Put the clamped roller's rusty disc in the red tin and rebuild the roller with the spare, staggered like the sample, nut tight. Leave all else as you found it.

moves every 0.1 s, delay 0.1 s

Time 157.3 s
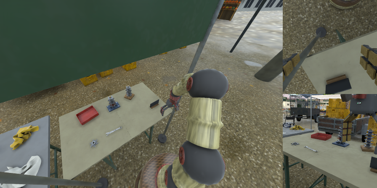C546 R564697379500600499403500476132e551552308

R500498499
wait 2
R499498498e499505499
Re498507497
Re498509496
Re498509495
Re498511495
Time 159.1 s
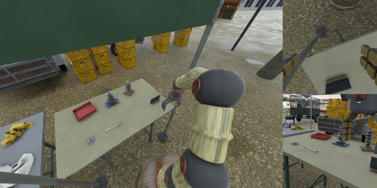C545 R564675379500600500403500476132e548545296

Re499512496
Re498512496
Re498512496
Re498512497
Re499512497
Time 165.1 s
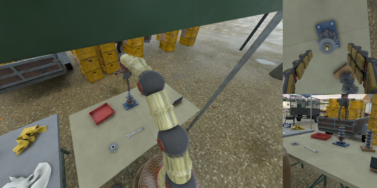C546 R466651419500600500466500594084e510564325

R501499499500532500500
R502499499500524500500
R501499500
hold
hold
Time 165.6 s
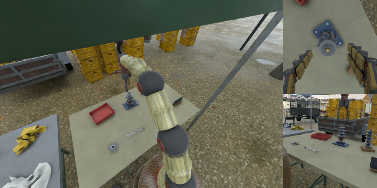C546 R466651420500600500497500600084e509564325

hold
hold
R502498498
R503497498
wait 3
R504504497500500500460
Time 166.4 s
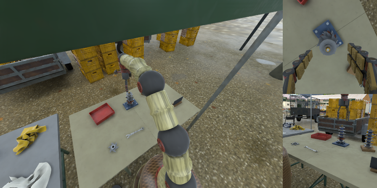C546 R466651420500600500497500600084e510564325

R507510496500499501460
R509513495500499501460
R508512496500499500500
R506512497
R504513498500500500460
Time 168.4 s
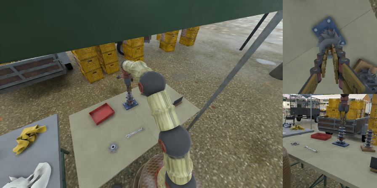C546 R470663418500600500496500600012e511564325

R502498498500492500500
R502498498500484500500
R502498498500481500500
R502498498500481500500
R502498498500481500500
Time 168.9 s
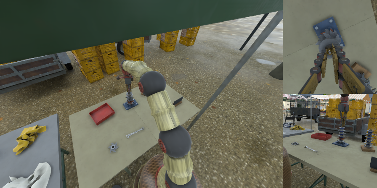C546 R470663418500600500475500597012e511564325

R502498498500482500500
R502498498499488500500
hold
hold
R502498498500479500500
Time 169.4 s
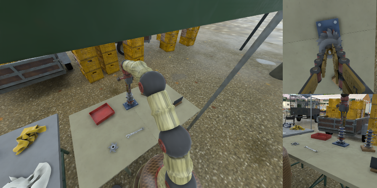C546 R470663418500600500455500589012e511564325

R501498499500458500500
R501498499500450499500
R501498499500449499500
R501498499500449500500
R501498498500450500500
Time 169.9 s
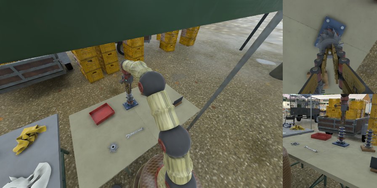C546 R469663419500600500405500532012e511565325

R501498498500450500500
R501498498500449500500
R501498498500449499500
R501498498500450499500
R501498498500450500500
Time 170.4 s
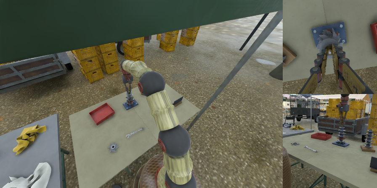C546 R469663419500600500418500443012e510565326

R501498498501449500500
R501498498501449500500
R501498498500450500500
R502498498500450499500
R502498498501450499500
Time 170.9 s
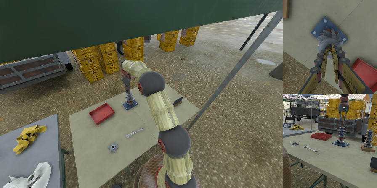C546 R468663418499600500498500400012e510565326

R502498498501450500500
R502498498501450500500
R502498498501450500500
R502498498501450500500
R502498498500451500500
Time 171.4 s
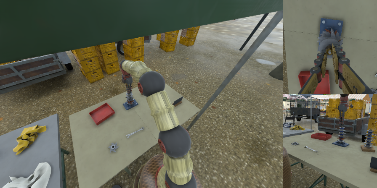C546 R468663418500600500580500440012e510564325

R502498498500454500510
R502498498501471500500
R501498498501490500500
hold
hold
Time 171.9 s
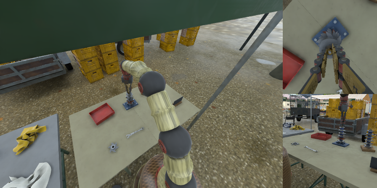C546 R469663417500600500599500490014e510564324

hold
R502498500500504500500
R502498500499522500500
R502498500499542501500
R502499500500551501500
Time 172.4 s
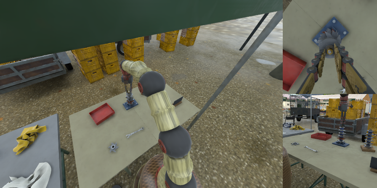C546 R469662417500600500594500467022e510564325

R502499499500553500500
R501498499500554500500
R501498499500554500500
R502498499499553500500
R502498499499553500500
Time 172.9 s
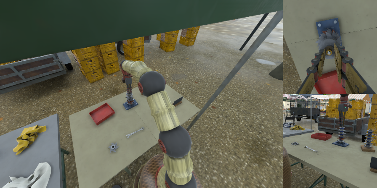C546 R469662418500600500523500403022e510564325

R502498500500553500500
R502499500500553500500
R501498499500553501500
R501498499500554501500
R502498499500554500500
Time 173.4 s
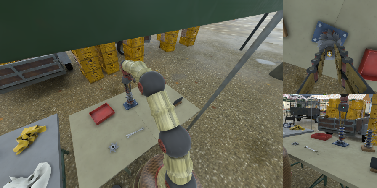C546 R469662418500600500430500428022e511564325

R502499499499553500500
R501498499499553501500
R501498499500553501500
R502498499500553500500
R502498498500553500500
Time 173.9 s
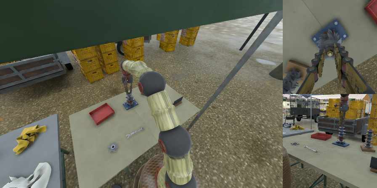C546 R469663418500600500402500521022e511564325

R501498499500553500500
R501498499500553500500
R501498499500554501500
R501498499500554501500
R501498499499553501500
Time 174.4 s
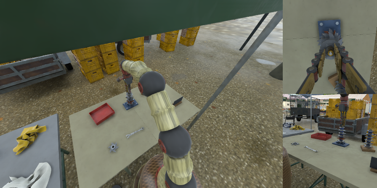C546 R469662418500600500466500594022e511564325

R501499499499553500500
R501499500500553500500
R501498500500550500500
R501498499500531500500
R501498499500511500500
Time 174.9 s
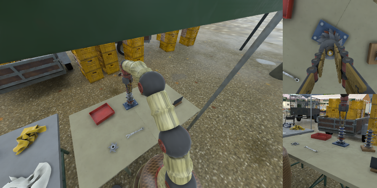C546 R469662418500600500556500583022e510565325

hold
hold
R502498499500499501478
hold
R502498499501500500500
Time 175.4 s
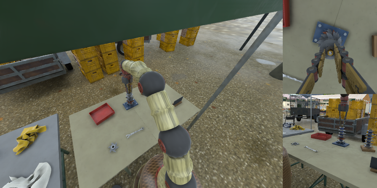C546 R469662418499600500559501581022e511565325

R501499499
R501499499500500500500
R501498499
R501498498
hold
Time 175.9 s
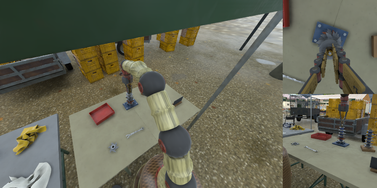C546 R469663418500600500559500581013e510565325

hold
hold
R501498498500496500500
R501498498500478500500
R501498498500458500500
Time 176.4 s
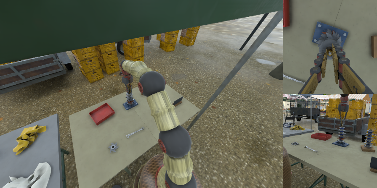C546 R469663418500600500553500585012e510564325

R501498498500448500500
R501498498500446500500
R501498498501446500500
R502498498501446500500
R502498498500446500500
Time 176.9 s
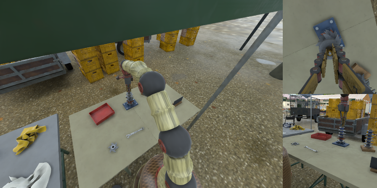C546 R469663418500600501461499592012e510564324

R502498498500446500500
R502498498500446500500
R502498498500446499500
R502498498500446499500
R502498498500446499500
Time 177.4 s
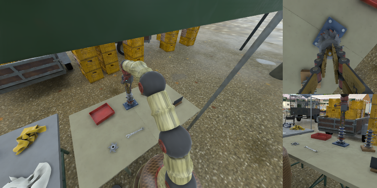C546 R469662418500600500401500516012e511564325

R502498498500446500500
R502498498500446500500
R502498498500446499500
R502498499500446499500
R502498499501446499500
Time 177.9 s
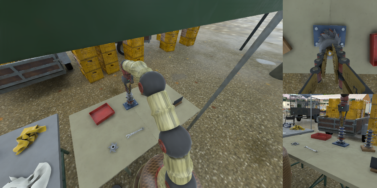C546 R469662418500600500433500425012e511565325

R502498499501446500500
R502498499500446500500
R502498499500447499500
R502498499501447499500
R502498499501447500500
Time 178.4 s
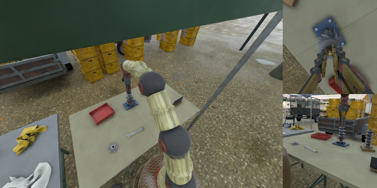C546 R469662418500600500528500404012e511565325

R501498499501446500500
R501498499501446500500
R501498499501447500500
R501498499501451500510
R501498499501469500500
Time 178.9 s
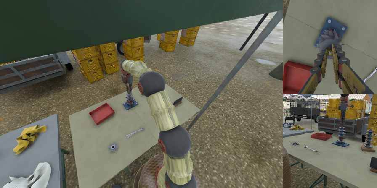C546 R469662418500600500596500472012e510565325

R501498499500489500500
hold
hold
hold
R502498499501504500500
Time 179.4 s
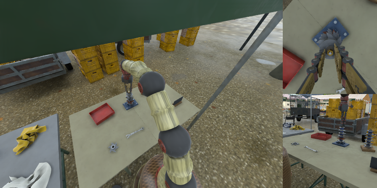C546 R469662418500600500599500490022e510565325

R502498499500522500500
R501498499500542500500
R501499500500552501500
R501499499500553501500
R502498499499553500500
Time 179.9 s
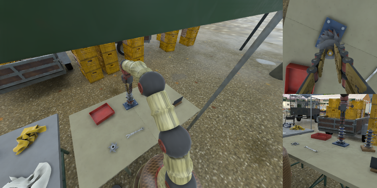C546 R469663418499600500574501433022e511565325

R502497499499553500500
R502498500500553500500
R502499499500554500500
R502499499500554501500
R501498499500553501500
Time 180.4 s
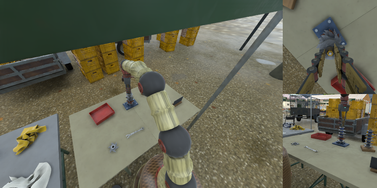C546 R469662418500600500483500401022e511565325

R502497499499553500500
R501498499499553500500
R501499499500553500500
R502499498500553501500
R502498498500554501500
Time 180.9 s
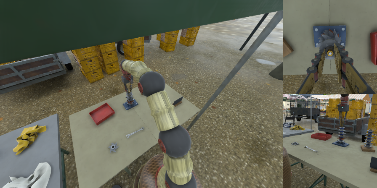C546 R469663418500600500408500461022e511565325

R502497499500554500500
R501498499499553500500
R501498499499553501500
R501498499500553501500
R501498498500553500500
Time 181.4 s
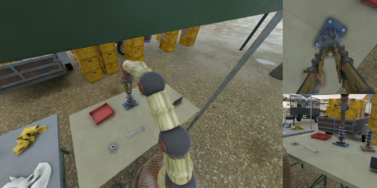C546 R469662418500600500418500557022e511565325

R501498498500553500500
R501498499500553500500
R501498499500553501500
R501499499500554501500
R501498499499554500500
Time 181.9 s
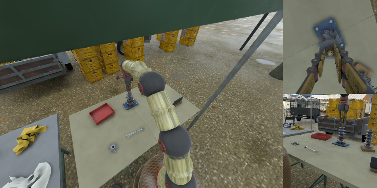C546 R469662418500600500504500600022e511564325

R501498499499549500500
R501498499500531500500
hold
R501498499
hold
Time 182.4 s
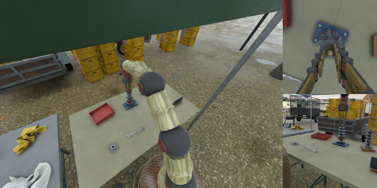C546 R469662418500600500559500581022e510565325

R501499500500500501478
hold
R502498499
hold
hold
